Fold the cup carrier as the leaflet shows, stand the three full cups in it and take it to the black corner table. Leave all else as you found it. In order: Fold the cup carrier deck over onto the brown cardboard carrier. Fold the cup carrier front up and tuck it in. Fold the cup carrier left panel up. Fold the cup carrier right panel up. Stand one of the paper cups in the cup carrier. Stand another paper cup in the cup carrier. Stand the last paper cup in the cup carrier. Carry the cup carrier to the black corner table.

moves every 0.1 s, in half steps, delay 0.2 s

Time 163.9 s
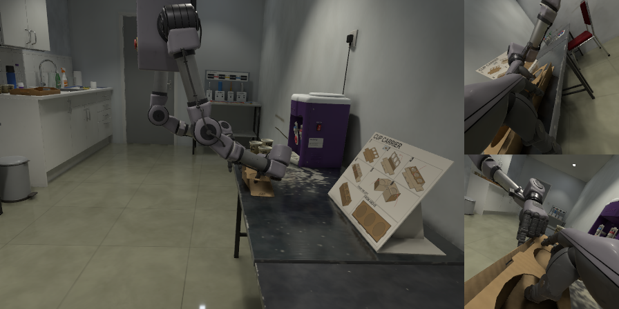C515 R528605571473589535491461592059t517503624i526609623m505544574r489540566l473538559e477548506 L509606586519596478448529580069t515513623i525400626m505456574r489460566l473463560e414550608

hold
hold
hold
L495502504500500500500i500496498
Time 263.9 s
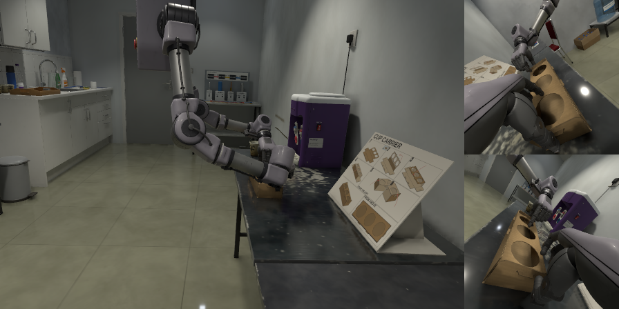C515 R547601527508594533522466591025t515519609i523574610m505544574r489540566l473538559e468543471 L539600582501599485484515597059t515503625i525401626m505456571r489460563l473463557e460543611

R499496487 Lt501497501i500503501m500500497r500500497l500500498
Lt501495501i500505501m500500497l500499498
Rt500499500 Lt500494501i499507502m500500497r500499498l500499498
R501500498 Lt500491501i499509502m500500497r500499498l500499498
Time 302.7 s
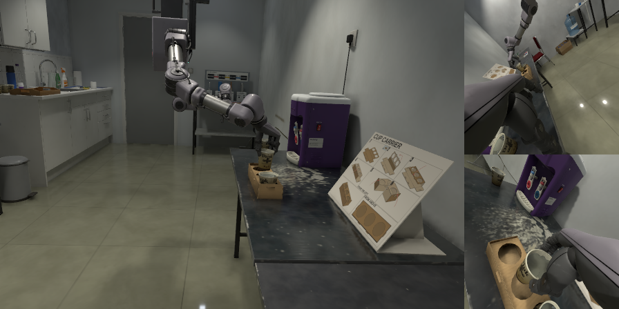C515 R536578557500600500582500557051t515516624i524582626m505582625r488543556l472540551e445511560 L488570715501599486492514599071t515512623i526395625m505456574r489460566l473463559e416550754

R501500498
hold
hold
hold
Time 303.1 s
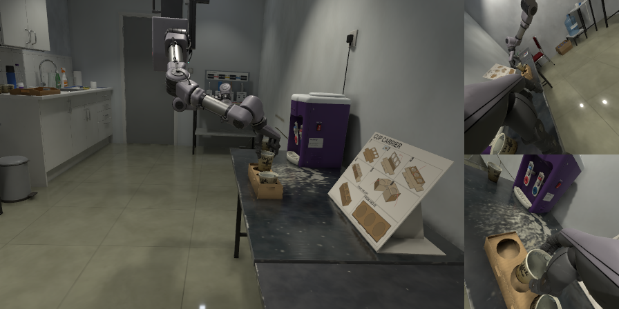C515 R536579555500600500583500556051t515516624i524582626m505582626r488543556l472540551e445511561 L488570715501599486492514599071t515512623i526395625m505456574r489460566l473463559e416550754

hold
hold
hold
hold
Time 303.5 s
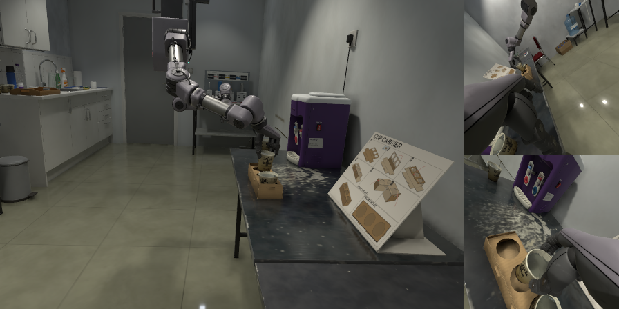C515 R536579555500600500583500556051t515516624i524582626m505582626r488543556l472540551e445511561 L488570715501599486492514599071t515512623i526395625m505456574r489460566l473463559e416550754

hold
hold
hold
hold
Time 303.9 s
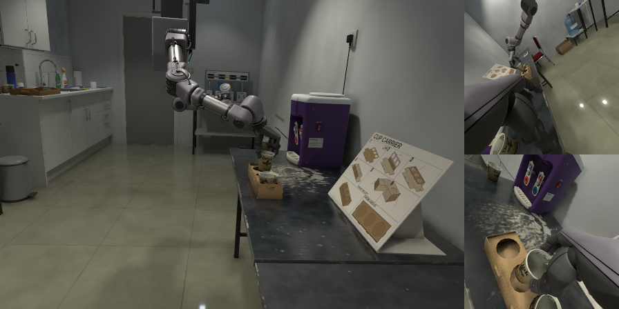C515 R536579556500600500583500556051t515516624i524582626m505582626r488543556l472540551e445511561 L488570715501599486492514599071t515512623i526395625m505456574r489460566l473463559e416550754

hold
hold
hold
hold
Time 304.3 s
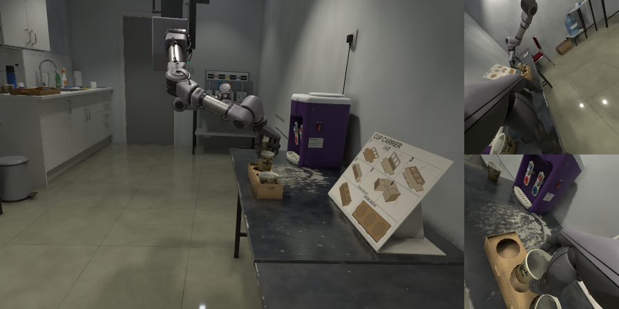C515 R536579556500600500583500556051t515516624i524582626m505582626r488543556l472540551e445511561 L488570715501599486492514599071t515512623i526395625m505456574r489460566l473463559e416550754

hold
hold
hold
hold
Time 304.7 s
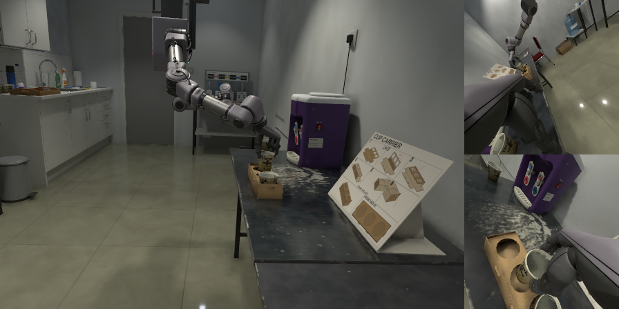C515 R536579556500600500583500556051t515516624i524582626m505582626r488543556l472540551e445511561 L488570715501599486492514599071t515512623i526395625m505456574r489460566l473463559e416550754

hold
hold
hold
hold
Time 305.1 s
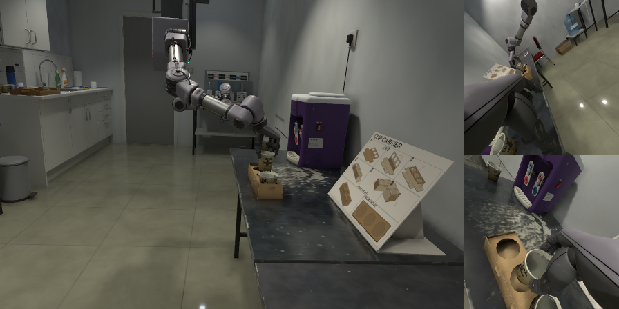C515 R536579556500600500583500556051t515516624i524582626m505582626r488543556l472540551e445511561 L488570715501599486492514599071t515512623i526395625m505456574r489460566l473463559e416550754

hold
hold
hold
hold
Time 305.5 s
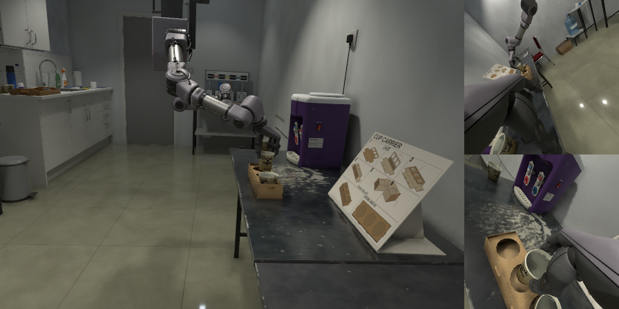C515 R536579556500600500583500556051t515516624i524582626m505582626r488543556l472540551e445511561 L488570715501599486492514599071t515512623i526395625m505456574r489460566l473463559e416550754

hold
hold
hold
hold
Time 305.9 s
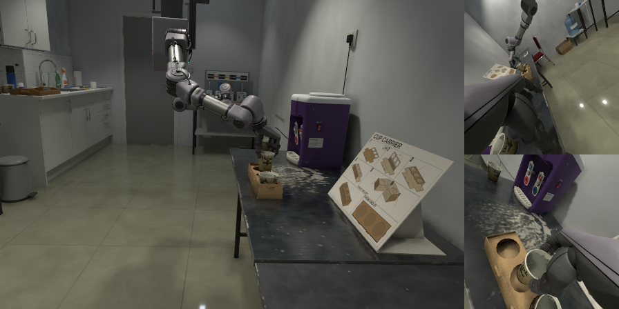C515 R536579556500600500583500556051t515516624i524581626m505582626r488543556l472540551e445511561 L488570715501599486492514599071t515512623i526395625m505456574r489460566l473463559e416550754

hold
hold
hold
hold
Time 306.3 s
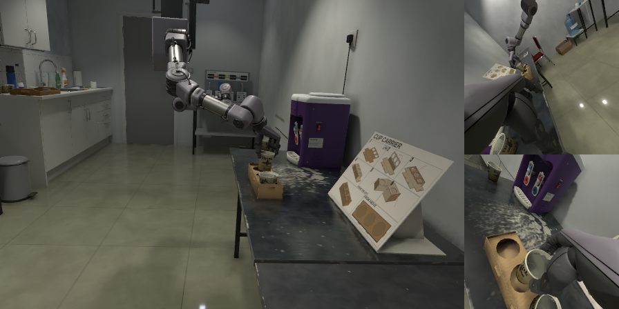C515 R536579556500600500583500556051t515516624i524581626m505582626r488543556l472540551e445511561 L488570715501599486492514599071t515512623i526395625m505456574r489460566l473463559e416550754

hold
hold
hold
hold
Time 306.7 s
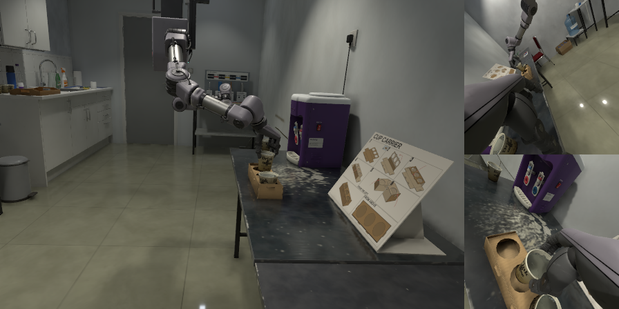C515 R536579556500600500583500556051t515516624i524581626m505582626r488543556l472540551e445511561 L488570715501599486492514599071t515512623i526395625m505456574r489460566l473463559e416550754

hold
hold
hold
hold
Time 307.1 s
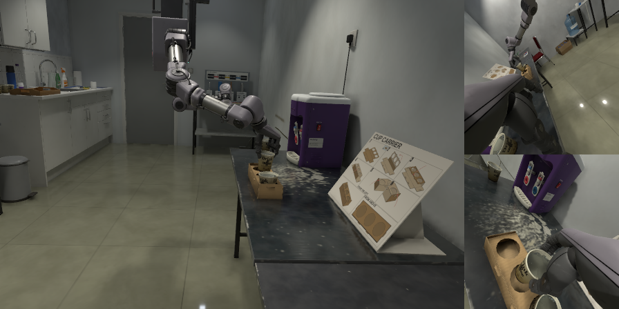C515 R536579556500600500583500556051t515516624i524582626m505582626r488543556l472540551e445511561 L488570715501599486492514599071t515512623i526395625m505456574r489460566l473463559e416550754

hold
hold
R500500500
R500502500
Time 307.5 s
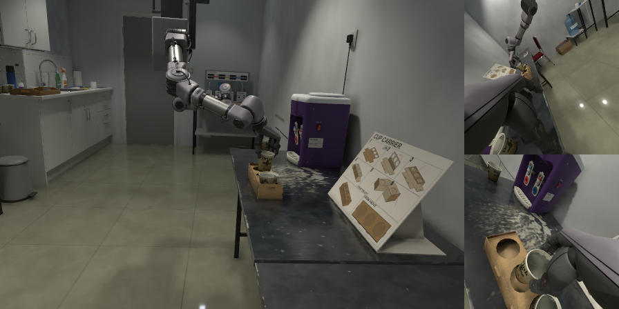C515 R536579556500600500583500556051t515516624i524582626m505582626r488543556l472540551e445511561 L488570715501599486492514599071t515512623i526395625m505456574r489460566l473463559e416550754

R500508500
R500516500
R499524497
R499530497
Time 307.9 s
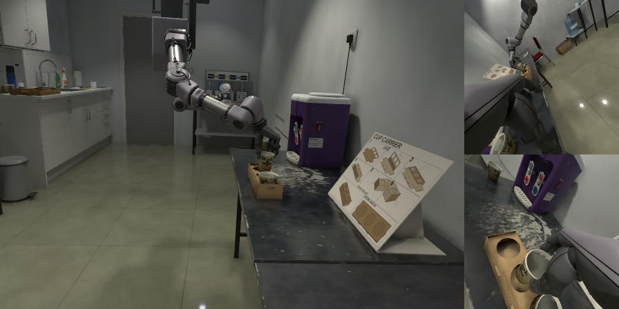C515 R536580556500600500583500556051t515516624i524582626m505582626r488543556l472540551e445512561 L488570715501599486492514599071t515512623i526395625m505456574r489460566l473463559e416550754

R501532498
R499536497
R499536497
R499532497
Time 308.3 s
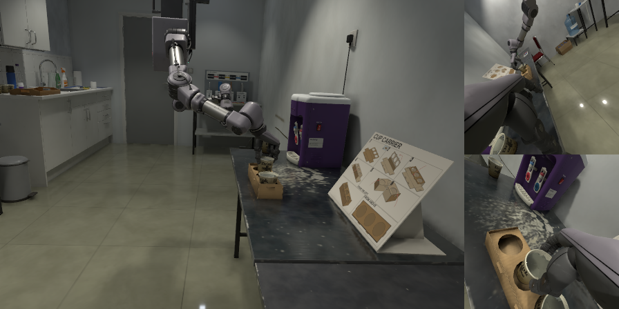C515 R536587555500600500583500556051t515516624i524582626m505582626r488543556l472540551e448517565 L488570715501599486492514599071t515512623i526395625m505456574r489460566l473463559e416550754

R498528499
R501520498
R500512500
R501504498
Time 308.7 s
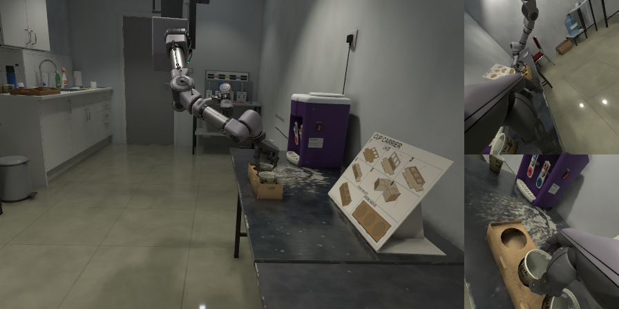C515 R536593555500600500583500556051t515516624i524582626m505582626r488543556l472540551e450520568 L488570715501599486492514599071t515512623i526395625m505456574r489460566l473463559e416550754

hold
hold
R500500500
hold
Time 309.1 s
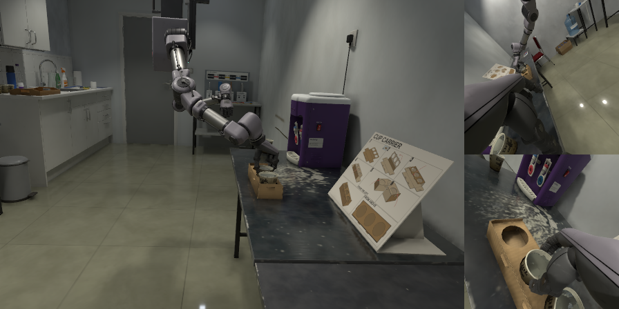C515 R536594555500600500583500556051t515516624i524582626m505582626r488543556l472540551e450520569 L488570715501599486492514599071t515512623i526395625m505456574r489460566l473463559e416550754

hold
hold
hold
hold
